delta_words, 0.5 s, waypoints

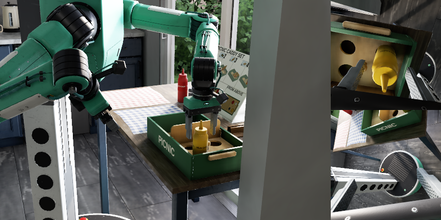R -155 338 961, 18 66 73, 55 54 -63, 110. L 118 492 1188, 0 100 3, -92 1 -40, 74. Base. Camera 630, 0 33 94, 100 -1 0

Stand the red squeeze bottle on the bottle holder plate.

R right 0 L right 4 up 79 away 66 tipaway 0 B500500500
